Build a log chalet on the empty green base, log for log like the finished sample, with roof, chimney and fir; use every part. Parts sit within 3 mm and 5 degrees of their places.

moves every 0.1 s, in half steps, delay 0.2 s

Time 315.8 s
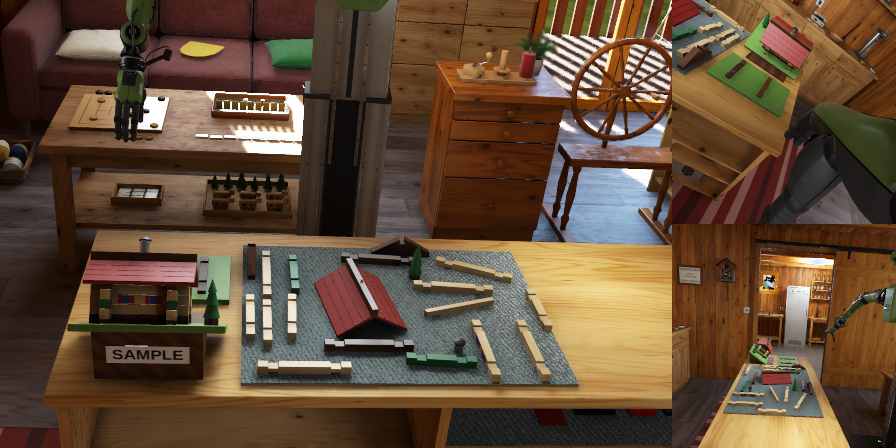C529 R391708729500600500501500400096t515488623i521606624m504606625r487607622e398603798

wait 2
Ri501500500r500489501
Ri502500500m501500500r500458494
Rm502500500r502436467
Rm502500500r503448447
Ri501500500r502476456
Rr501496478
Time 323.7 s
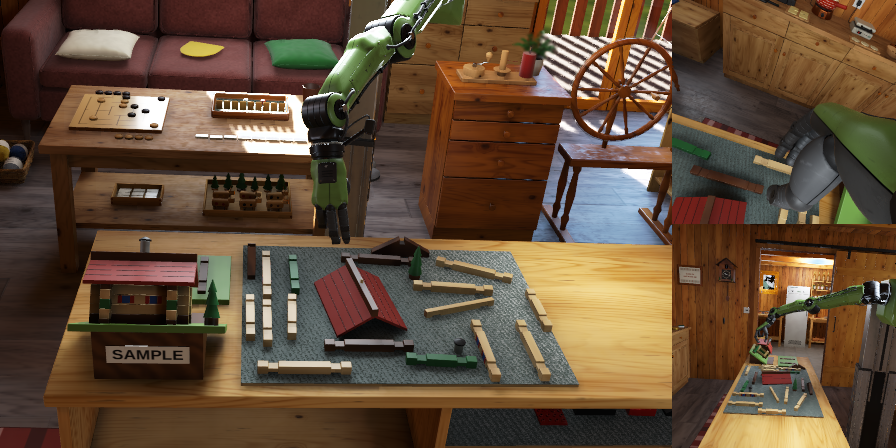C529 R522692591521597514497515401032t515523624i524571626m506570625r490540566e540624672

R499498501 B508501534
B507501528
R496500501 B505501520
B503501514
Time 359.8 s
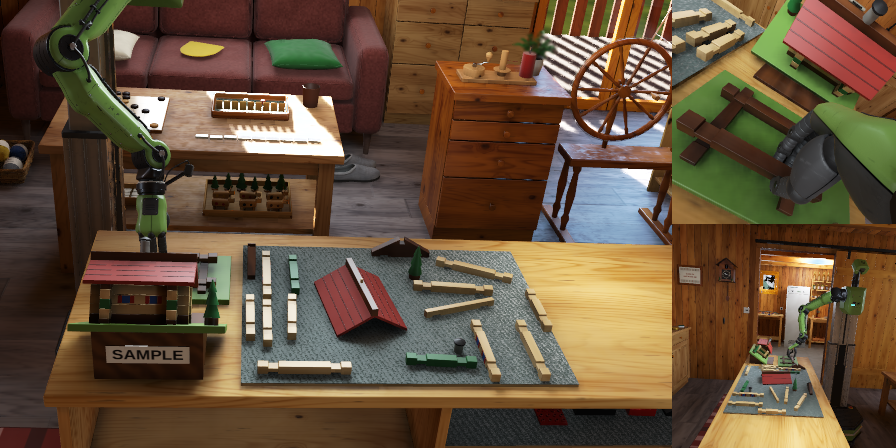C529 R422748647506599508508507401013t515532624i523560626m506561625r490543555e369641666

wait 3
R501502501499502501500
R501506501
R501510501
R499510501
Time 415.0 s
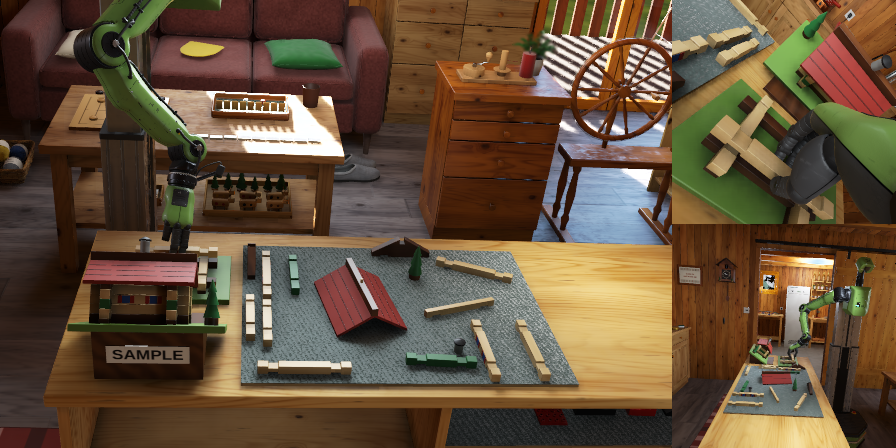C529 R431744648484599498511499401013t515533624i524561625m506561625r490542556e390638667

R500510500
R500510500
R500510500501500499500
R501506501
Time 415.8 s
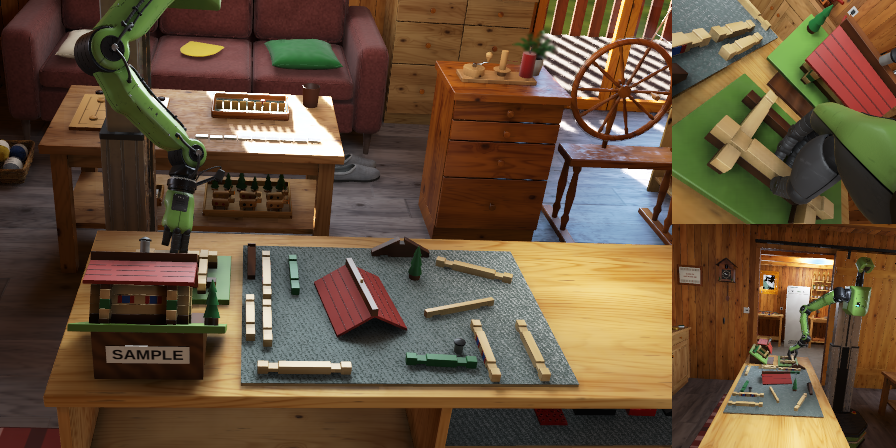C529 R430747648483599499511501401013t515533624i524561625m506561625r490542556e389641669

Rt500506498i499497499m500496498
Rt501500500i500500501m500500501
Rt500499500i500502500m500502500
Rt500498500i500503500m500503500
Rt500497499i500503499m500503499
Rt500498500
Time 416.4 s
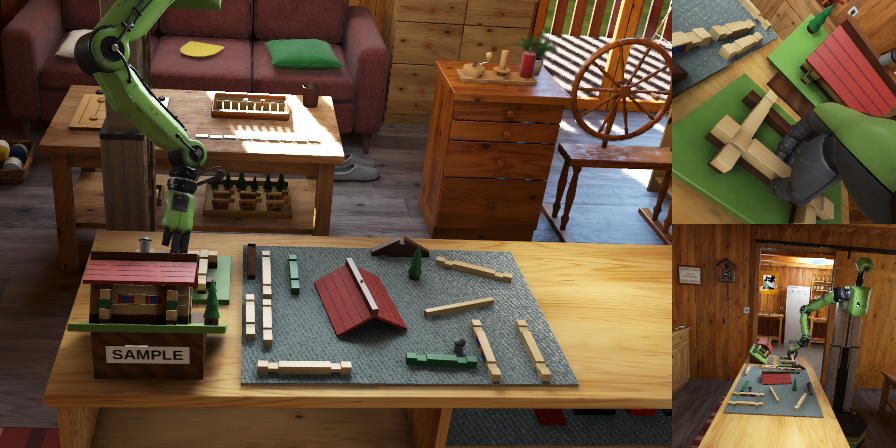C529 R430747648483599499511501401016t515531624i524562625m506562626r490542556e389641669

Rt500498500i500501500m500502500r500499503
Rr500499505
R500490500t500497500i500503500m500503500r500498508
R501474501497500500500i500503500
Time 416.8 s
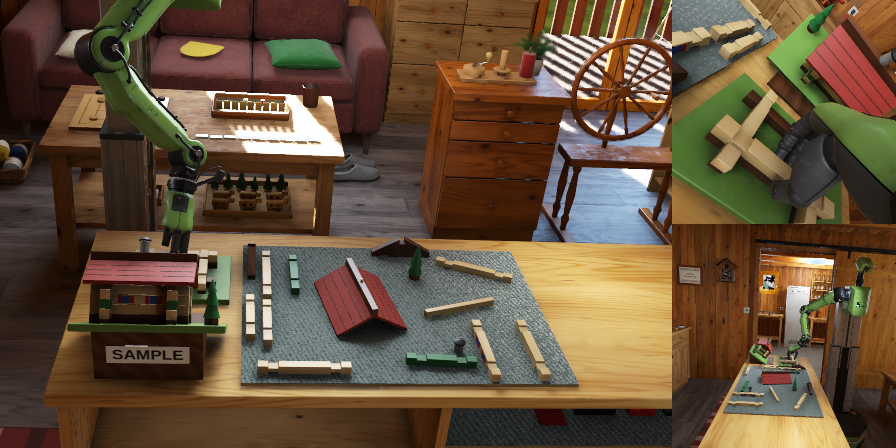C529 R430747648483599499511501401022t515528624i524565625m506565625r490542557e389641669

R507462505494500500500t500499500i500502500r500499505
R521458508492502497500
R546462518490508495500r500500502
R578466529489514491500
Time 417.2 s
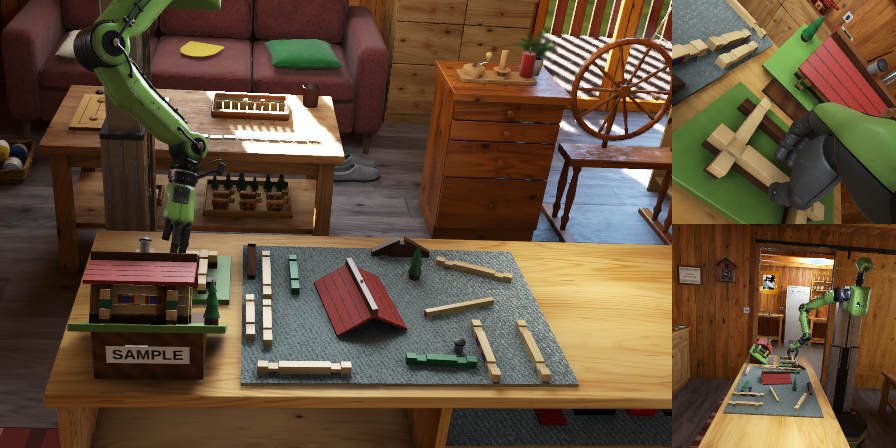C529 R431741648484599496511498401026t515526624i524568625m506568625r490540565e390637666

R597468539489518488500
R600466542492520488500
R585468537495518488500
R557476527498514491500
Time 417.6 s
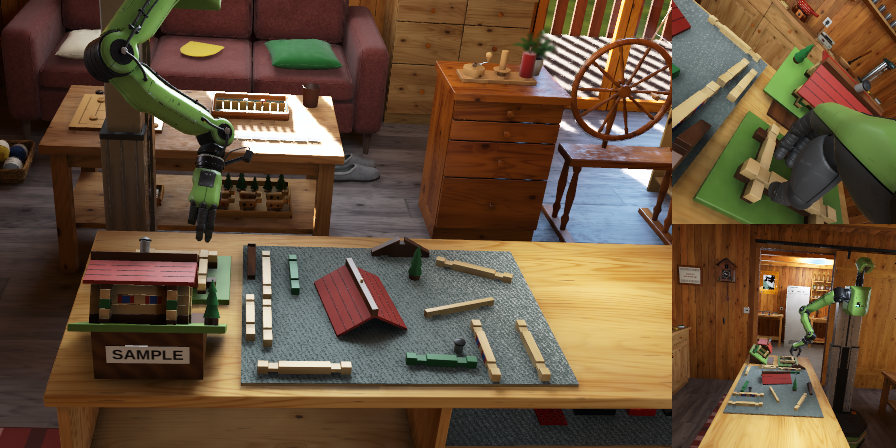C529 R448734654490599490500490401026t515527624i524567625m506568625r490540566e394642667

R530486516499508496500
R513494505
hold
R500500500
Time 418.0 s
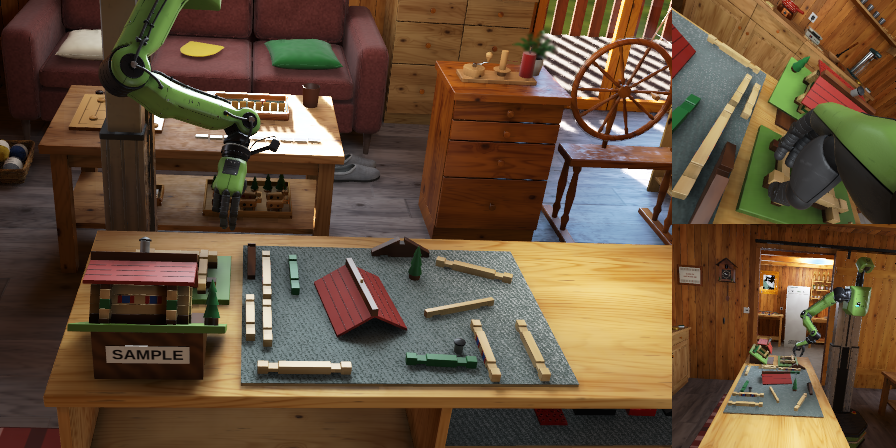C529 R459730659494599489491488401026t515527624i524567625m506568625r490540566e400651671

hold
B502500500
B508500500
B516500500
B526500500
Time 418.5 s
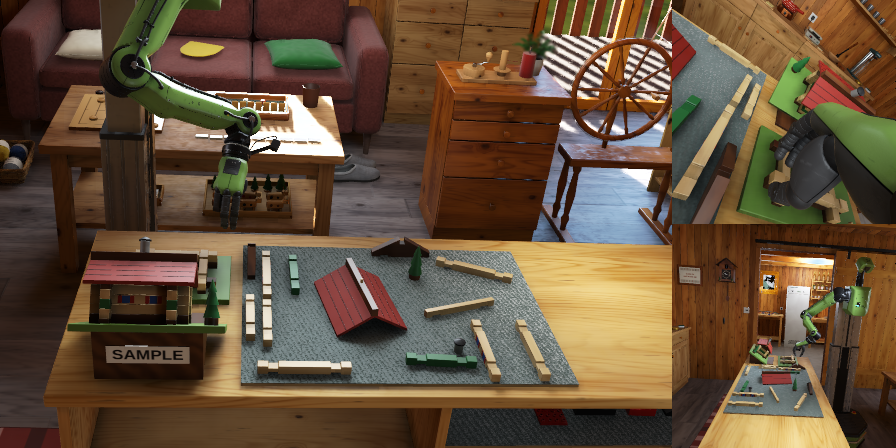C529 R459729659494599489490488401026t515527624i524567625m506568625r490540566e400652671

B534500500
B543500499
B549500499
B556500499
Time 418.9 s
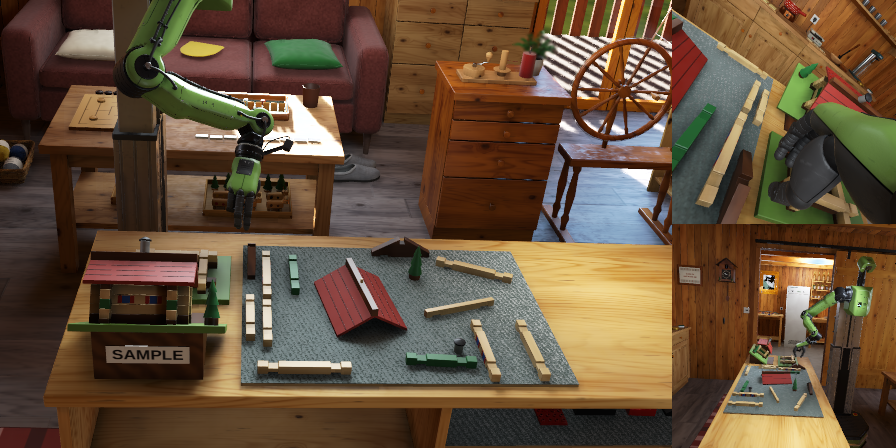C529 R466729660494599489490489401026t515527624i524567625m506568625r490540566e410652672

B561500500
B566500500
B569500499
B572500499
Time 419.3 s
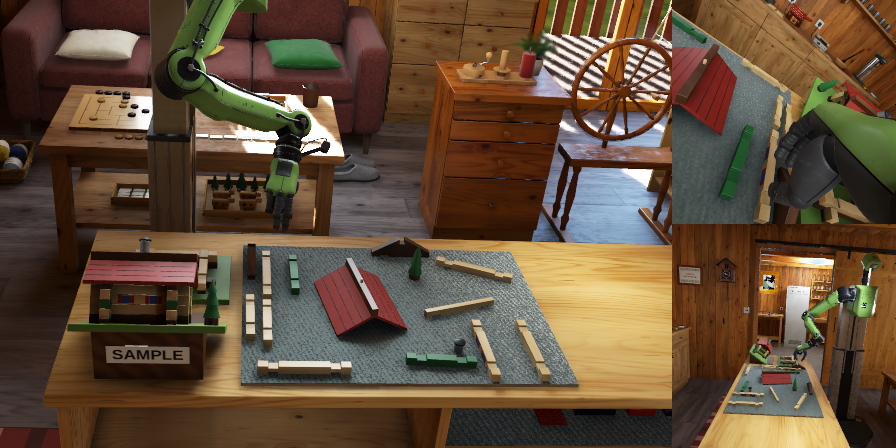C529 R488729662494599489490489401026t515527624i524567625m506568625r490540566e433652674

B573500499
B573500499
B571500499
B569500499
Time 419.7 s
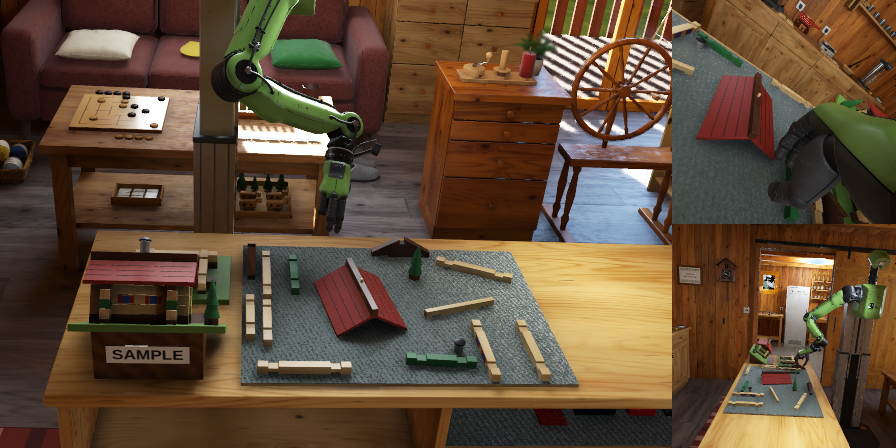C529 R521729665494599489490488401026t515527624i524567625m506568625r490540566e462652677

B567500500
B562500500
B556500500
B550500499
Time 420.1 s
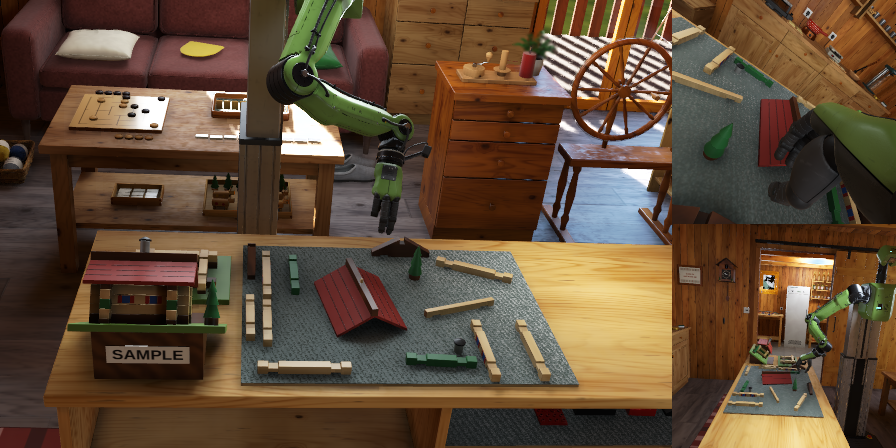C529 R550729667494599489490488401026t515527624i524567625m506568625r490540566e491652679

B543500499
B535500499
B526500500
B517500500
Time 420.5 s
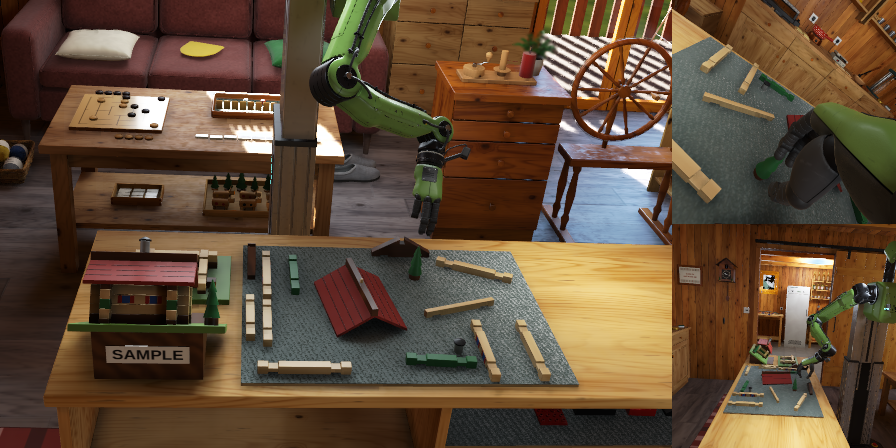C529 R572729669494599489490488401026t515527624i524567625m506568625r490540566e512652681

B509500500
hold
hold
hold
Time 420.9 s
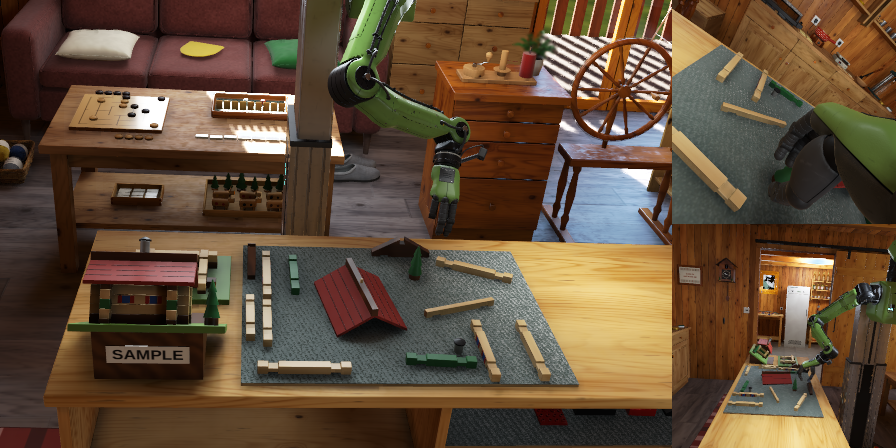C529 R580729669494599489490488401026t515527624i524567625m506568625r490540566e521652682

hold
hold
R512506495499504499500
R527512489500508497500
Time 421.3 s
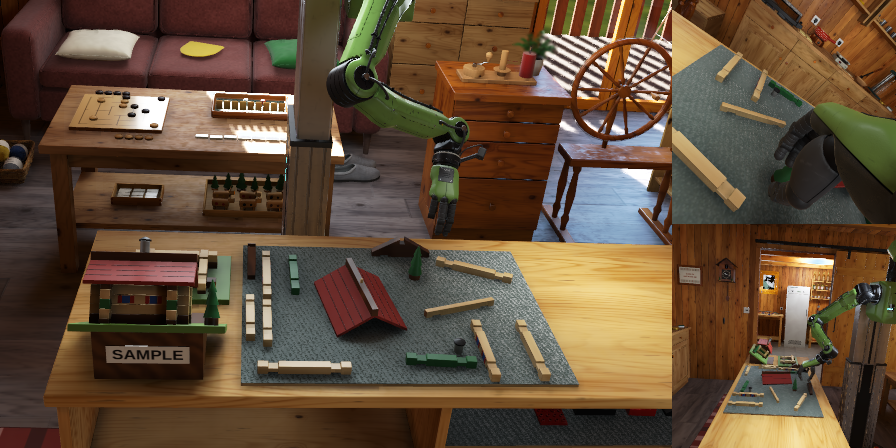C529 R579729669494599489490489401026t515527624i524567625m506568625r490540566e521652682

R549524483500514494500
R568534479500520492500
R577540481503522492500
R574538489506520492500
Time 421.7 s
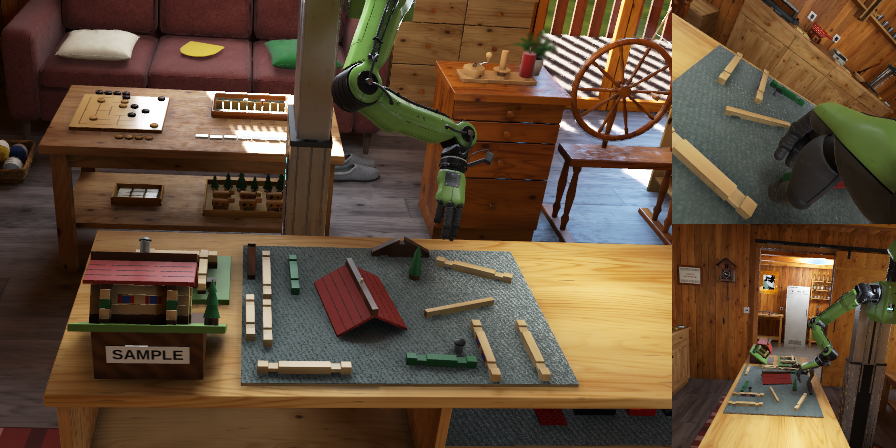C529 R585732667495599489484489402026t515527624i524567625m506568625r490540566e525656685

R553532495506514495500
R528524499504508496500
R510514499503504497500
hold
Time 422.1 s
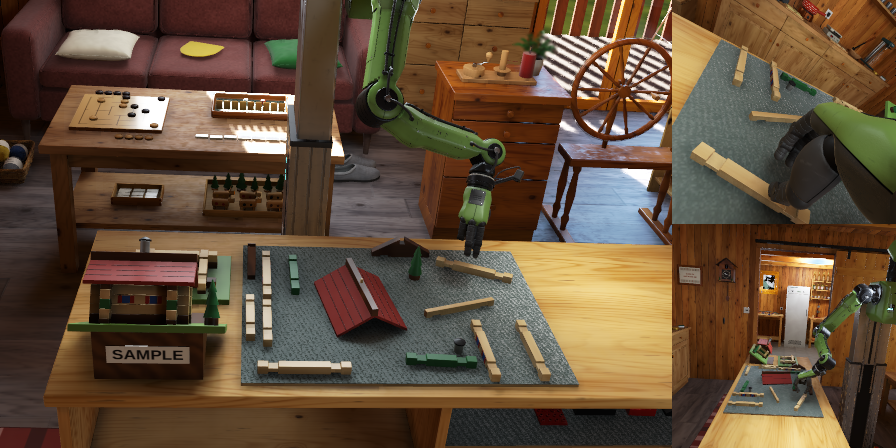C529 R599740665499600493471493405026t515527624i524567625m506568625r490540566e538667692

hold
hold
hold
R500514500503500500500
R500530500504500499500
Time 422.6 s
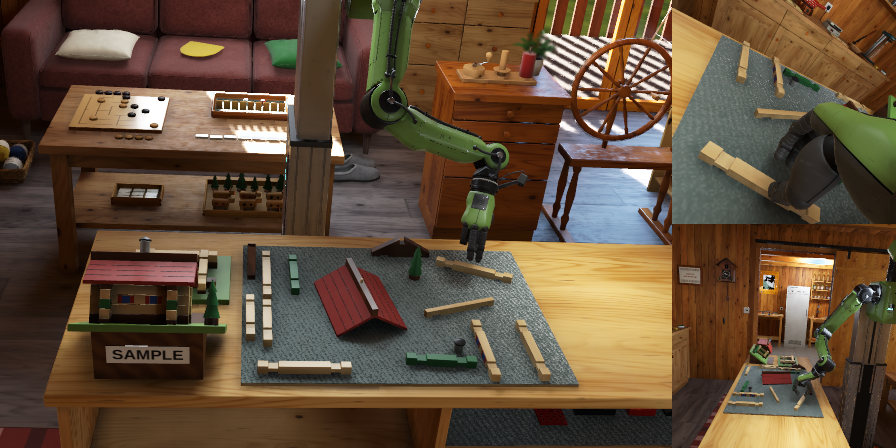C529 R601742665500600495468495405026t515527624i524567625m506568625r490540566e540668693

R500540500506500500500
R501538499506500500500
R503530500506500500500
R500522500
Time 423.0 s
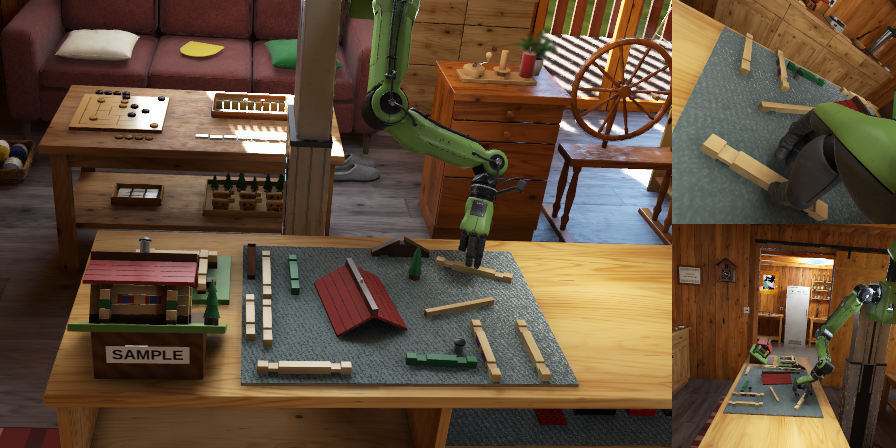C529 R601747665500600498468498405026t515527624i524567625m506568625r490540566e541669695

R500512500
hold
hold
Rt500503500i500497500m500496500
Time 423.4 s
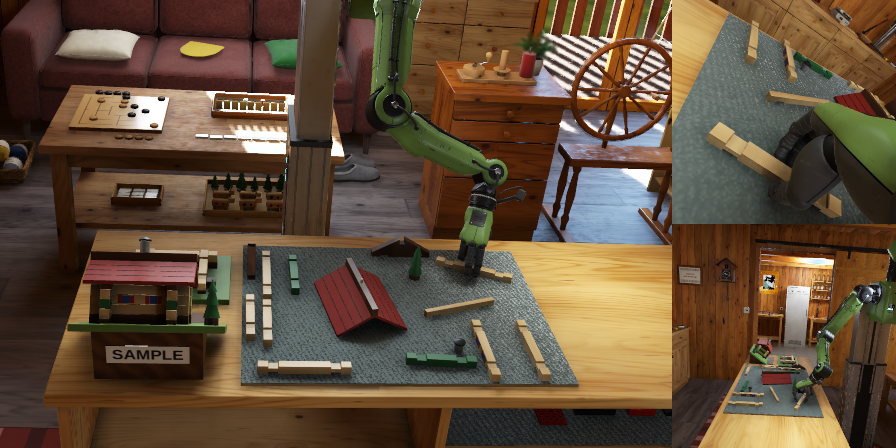C529 R601752665500600500468500405026t515527624i524567625m506568625r490540566e543671697

Rt500504500i500496500m500495500
hold
Rt500504500i500496500m500495500
Rt500503500i500496500m500495500
Rt500503500i500496500m500495500
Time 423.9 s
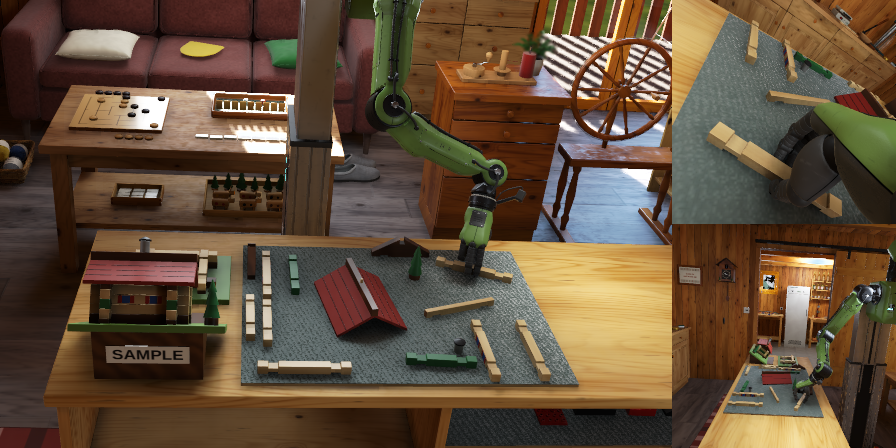C529 R601752665500600500468500405019t515530624i524564625m506563625r490540566e543671697

Rt500499500i500496500m500501500
Rt501504499i500499500m500498499
Rt501510497i499498499m500496498r500500498
Rt501515496i499496498m500493497r500500497
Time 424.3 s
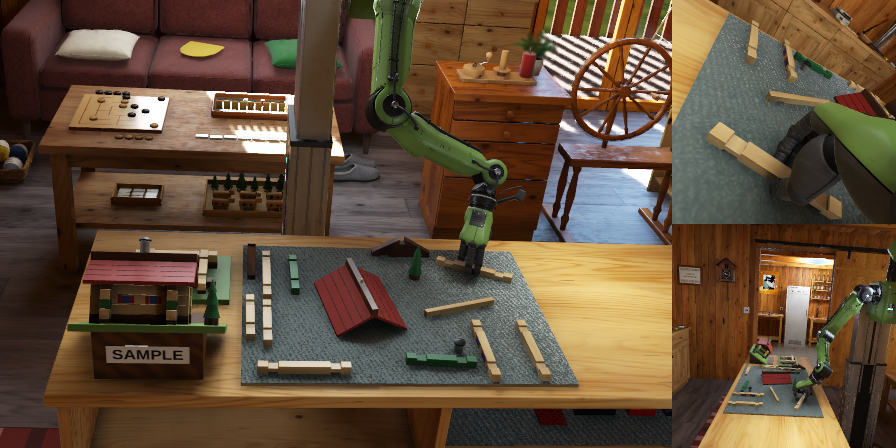C529 R601752665500600500468500405016t515530625i524561625m506561626r490540566e543671697

R499498501
R499486501497500500500i499494498r500500497
R499472501m499493497r500500497
R494460500494498500500
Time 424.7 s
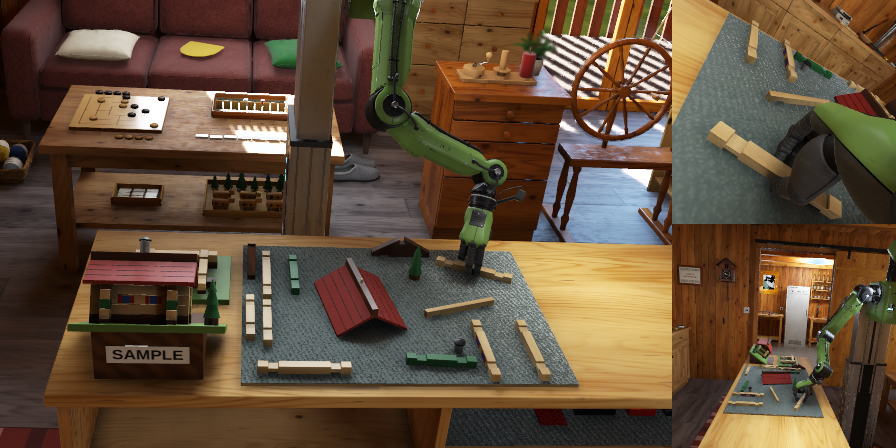C529 R601752665500600500468500405014t515532624i524561625m506561625r490540564e543671697

R484454501492496500500r500500497
R457454501492488500500
R430458504492482500500
R417462513496478498500r500501498
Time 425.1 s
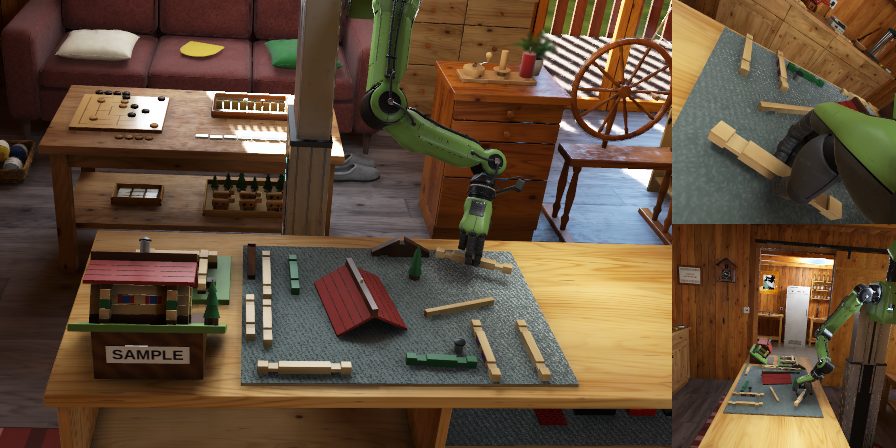C529 R600745665500600496469496405013t515532624i524561625m506561625r490540560e539668694

R422466522500478500500
R442476523503482500500
R464486519503488500500r500501499
R484496512
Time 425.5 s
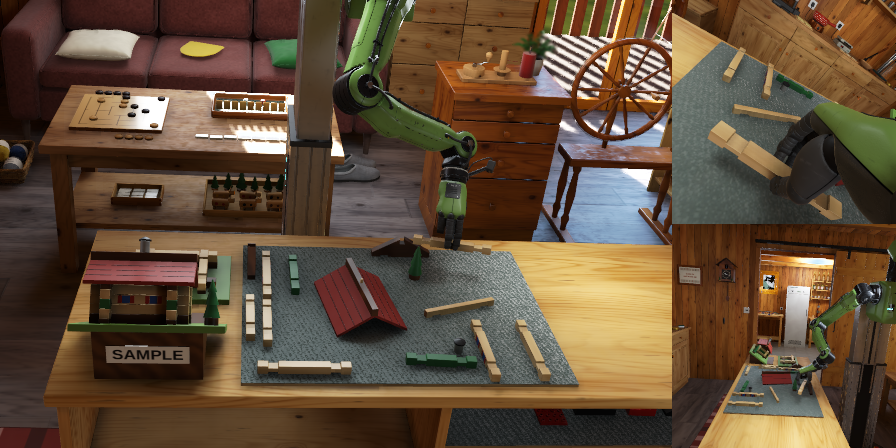C529 R584736667502600492483493402013t515532624i524561625m506560625r490541558e522656685

R494500505501498501500
Rr500501499
hold
R500500500
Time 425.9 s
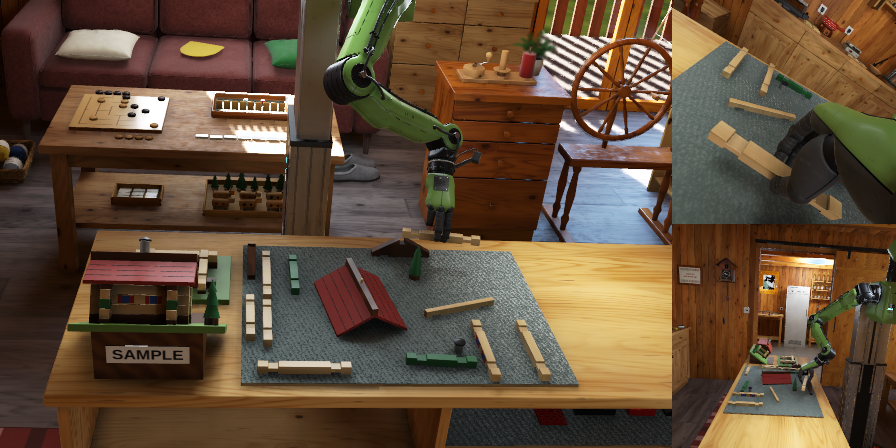C529 R579734669502600494489494401013t515532624i524561625m506560625r490542557e518650682

R501490501e501492501
R501478501e501480501
R500472500e500472500
R499478499e500478500
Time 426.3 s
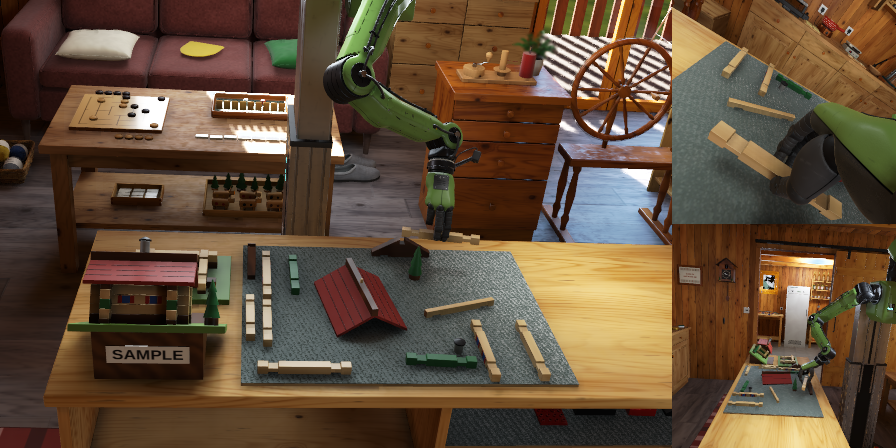C529 R579733670502600494489494401013t515532624i524561625m506560625r490543556e518650682

hold
R500498500
hold
hold
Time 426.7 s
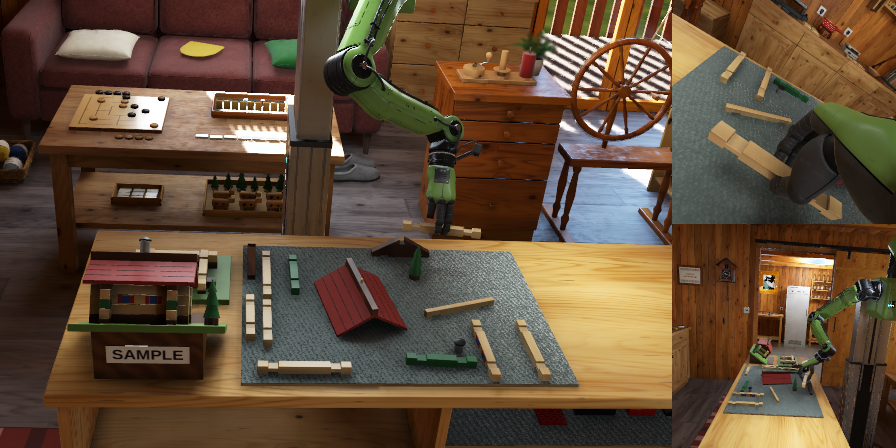C529 R579729669502600494489494401013t515532624i524561625m506560625r490543556e518646682

hold
Rt500512496 B497500500
B491500500
B482500500
B473500500
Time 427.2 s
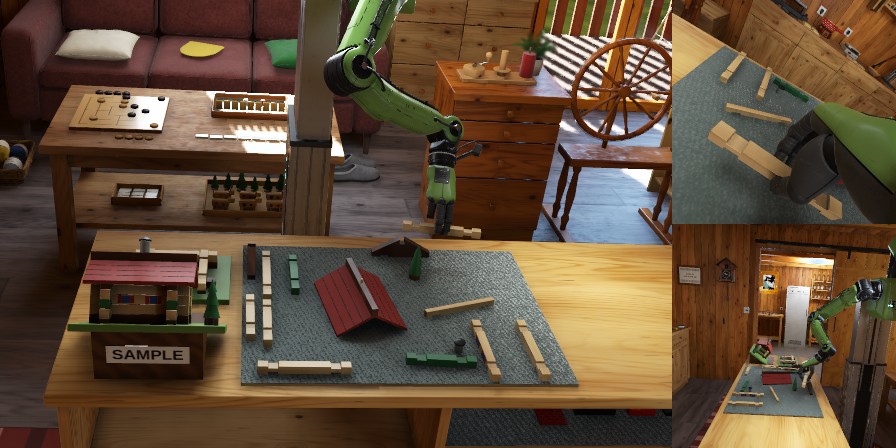C529 R579729670502600494489494401013t515532624i524561625m506561625r490543556e518646682

B465500500
B458500500
B451500500
B445500500
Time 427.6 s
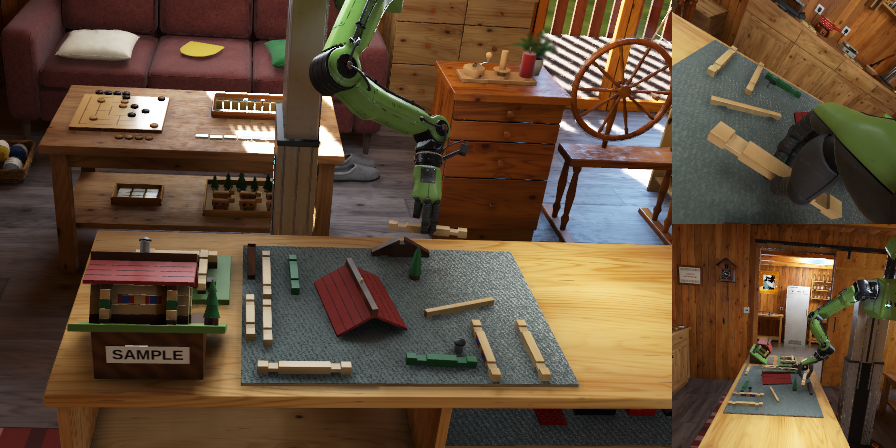C529 R569729669502600494489494401013t515532624i524561625m506561625r490543556e508646681

B440500500
B435500500
B431500501
B429500501
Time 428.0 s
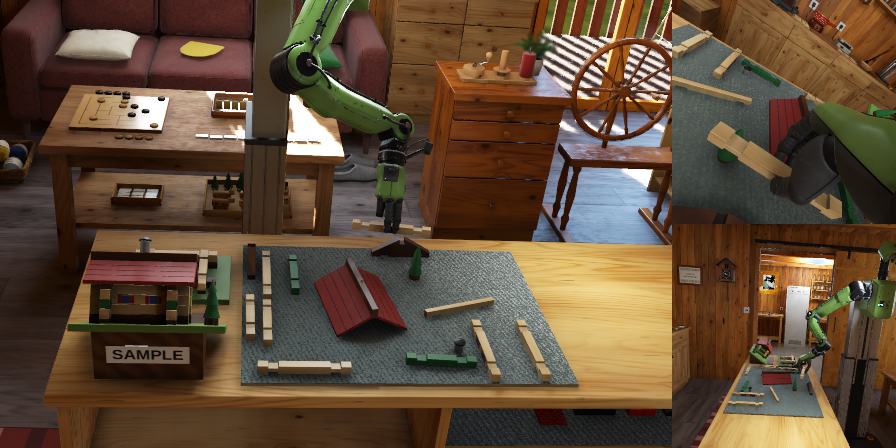C529 R550729667502600494489494401013t515532624i524561625m506561625r490543556e486646679

B427500501
B427500500
B426500500
B428500500
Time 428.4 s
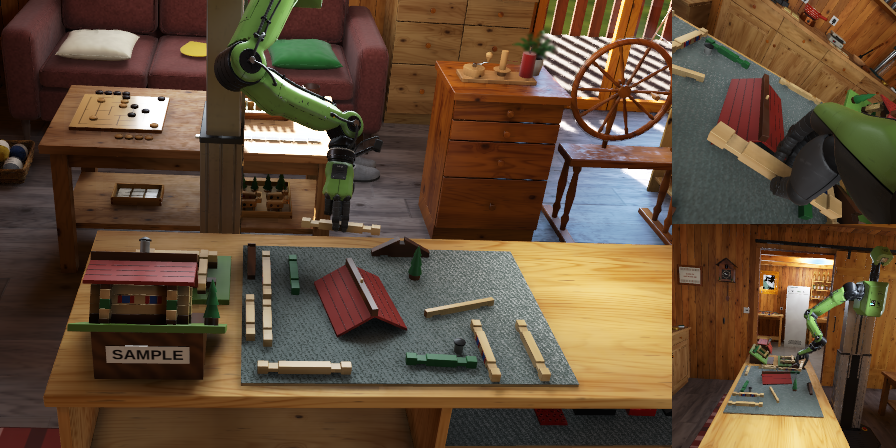C529 R521729665502600494489494401013t515532624i524561625m506561625r490543556e456646677

B430500500
B433500500
B437500500
B443500501
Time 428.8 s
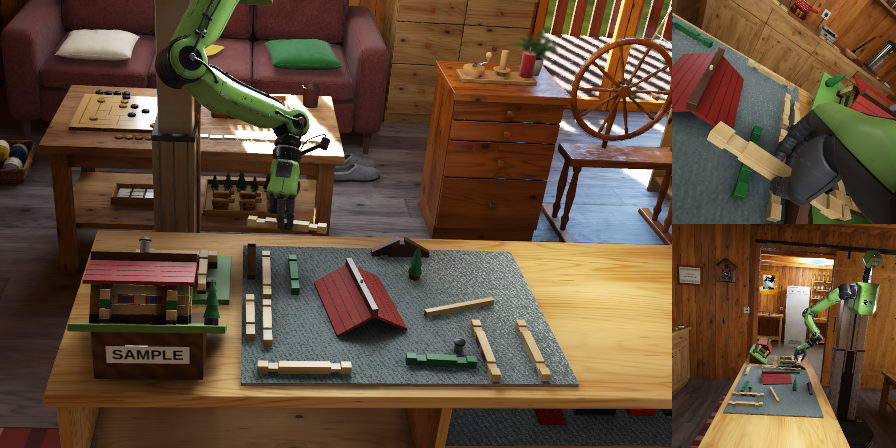C529 R490729662502600494489494401013t515532624i524561625m506561625r490543556e426646674

B449500501
B455500500
B462500500
B469500500
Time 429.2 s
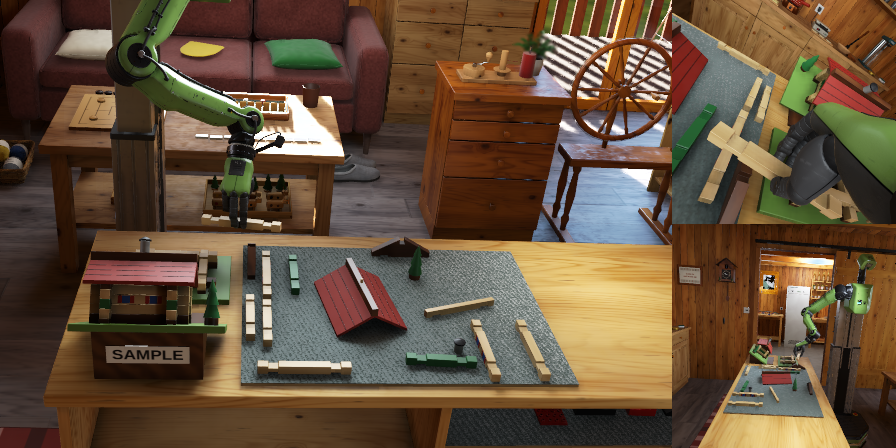C529 R462729660502600494490494401013t515532624i524561625m506561625r490543556e402646672

B477500500
B486500500
hold
hold
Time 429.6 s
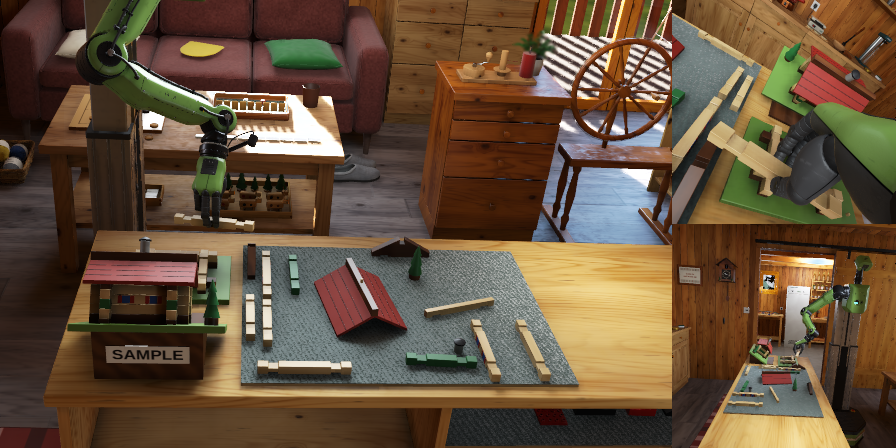C529 R448729658502600494490494401013t515532624i524561625m506561625r490543556e388646671

hold
hold
hold
hold
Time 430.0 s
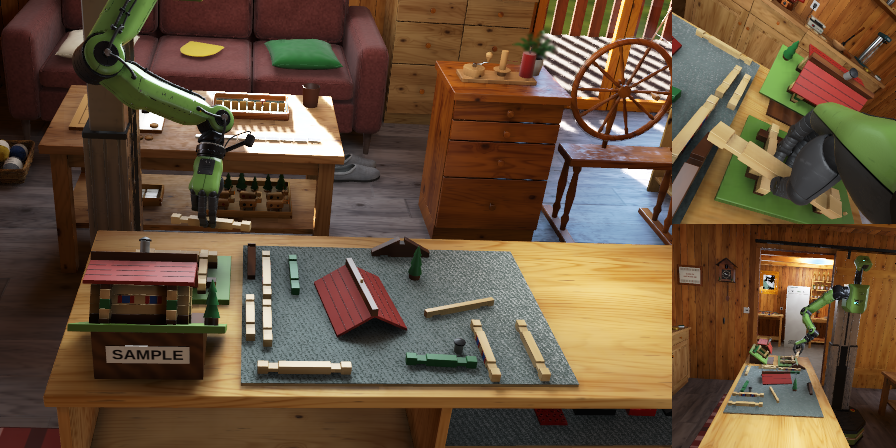C529 R448729658502600494490494401013t515532624i524561625m506561625r490543556e387646671

hold
hold
R494506484500496500500
R482516462499492501500t500511497
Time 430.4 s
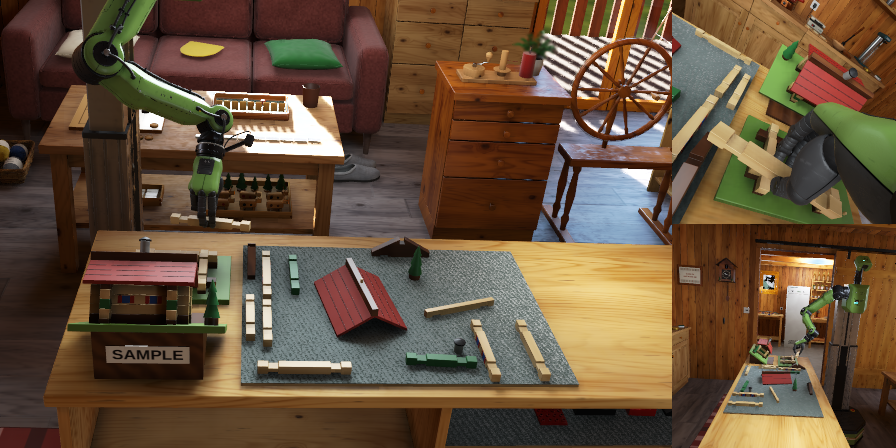C529 R447729658502600494490494401013t515532624i524561625m506561625r490543556e387646671

R465524432499486501500
R455528409499480501500
R447526394501476501500
R447522397504478502500
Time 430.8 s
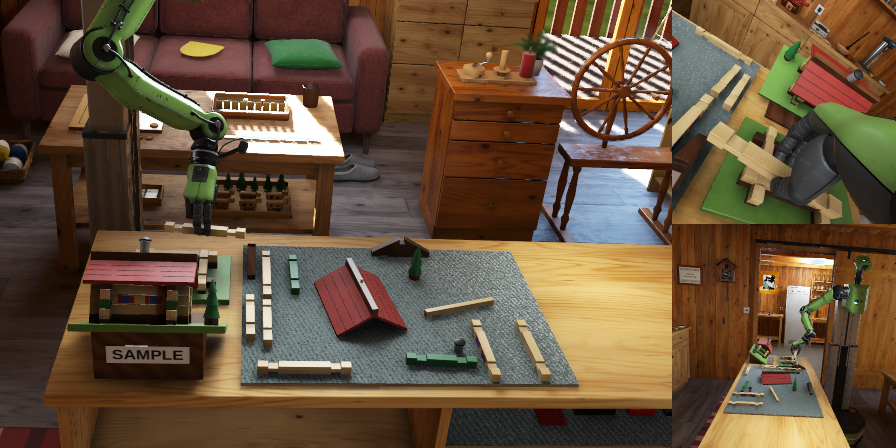C529 R445732653502600494493494400013t514532624i524561625m506561625r490543556e386641668

R459522422504484502500
R474524451504490502500
R488528478503496500500
R496526493503500500500
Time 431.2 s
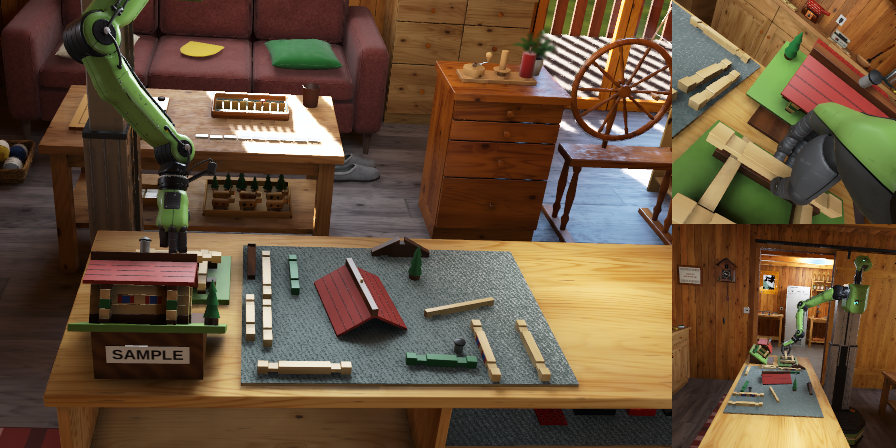C529 R433738631501600496510496401013t514532624i524561625m506560625r490543556e386631662

R501516499
R503506500
hold
hold
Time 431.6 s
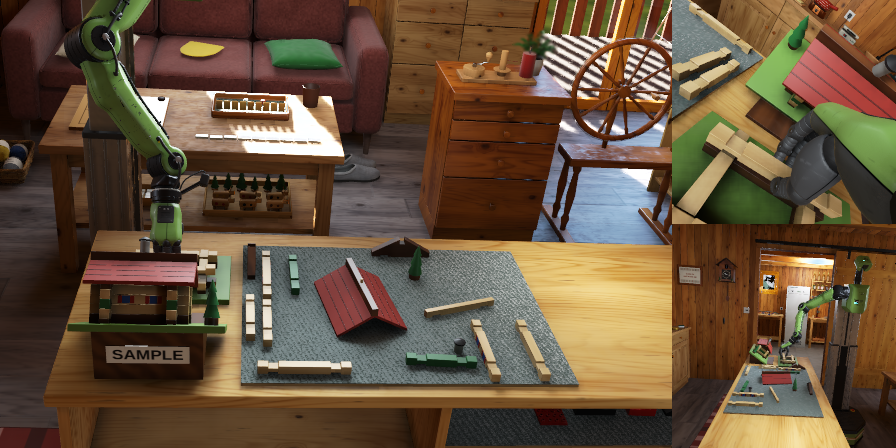C529 R432743628501600498512498401013t514532624i524561625m506560625r490543556e386636664

hold
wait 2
R500500500499504501500
R500502500497506500500
R501506501
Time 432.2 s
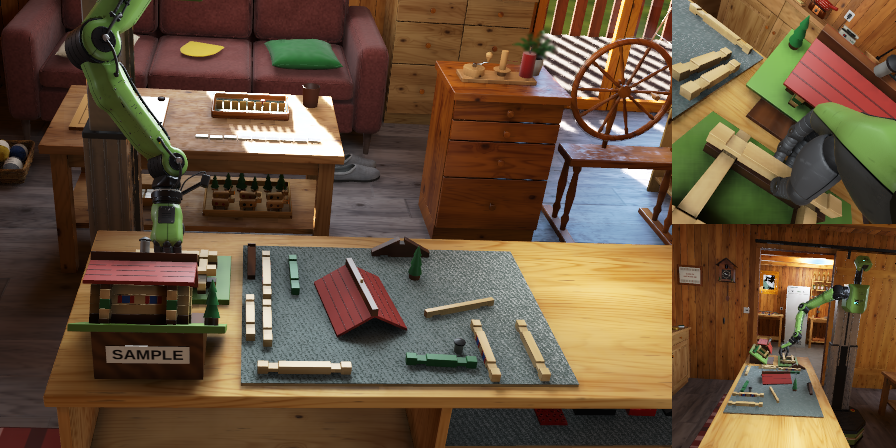C529 R432743628501600498512498401013t514532624i524561625m506560625r490543556e386636665

R500508500500500500500
R500508500
R500508500
R500510500500500500500
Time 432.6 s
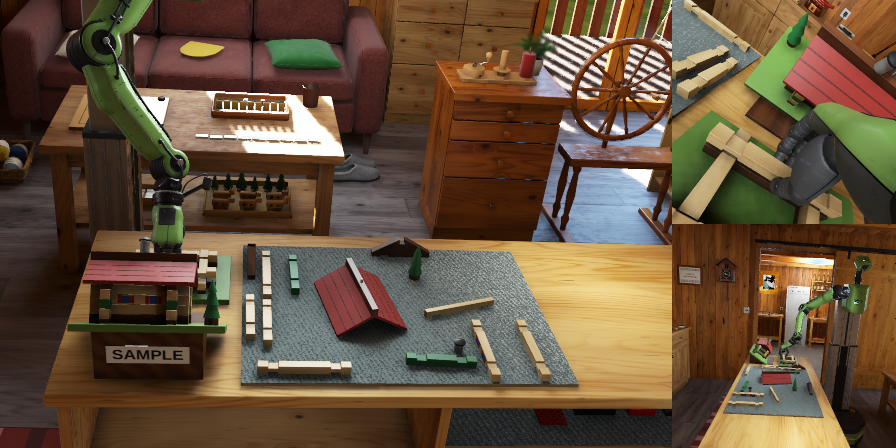C529 R432745628501600497510497400013t514532624i524561625m506560625r490543556e386638666

R500508500
hold
R499500501500500500500
hold
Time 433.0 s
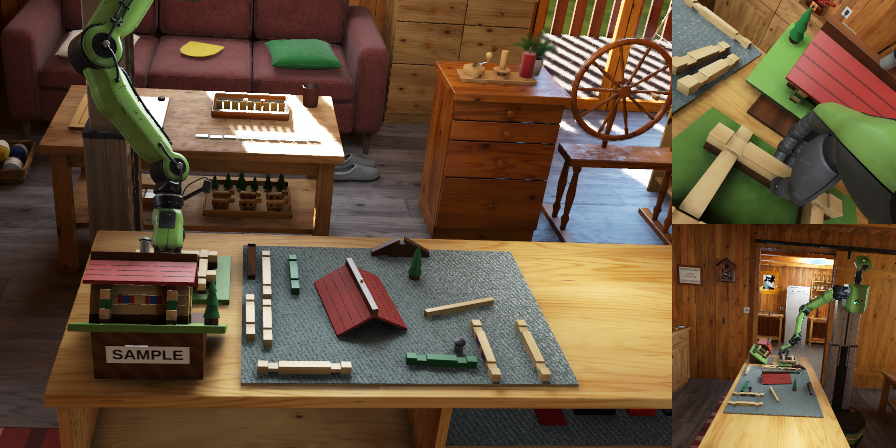C529 R432746628500600498509498400013t514532624i524561625m506560625r490543556e386640667

R500500500
hold
Rt500506499i500497499m500497499
Rt501500500i500500501m500499500
Rt500499500i500502500m500502500
Rt500497500i500503500m500503500
Rt500497500i500503500m500503500
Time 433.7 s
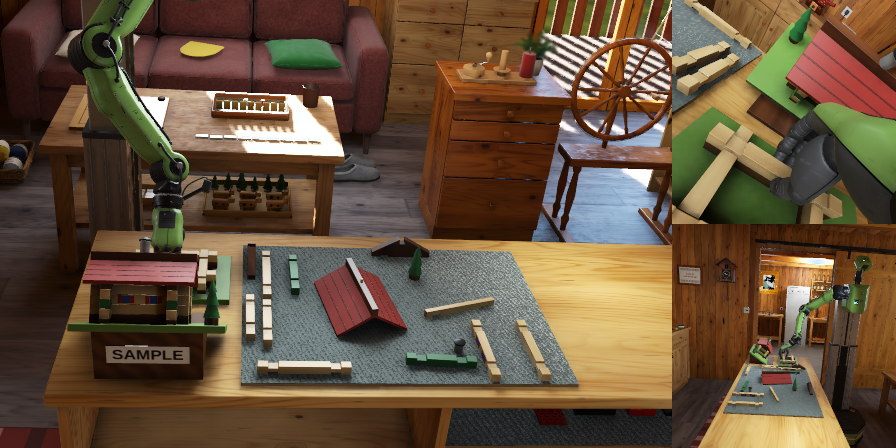C529 R432746628500600498509498400015t514531624i524561626m506561626r490543556e386640667

Ri500502500
Ri500502500m500503500r500499503
Rr500499505
Rr500499505
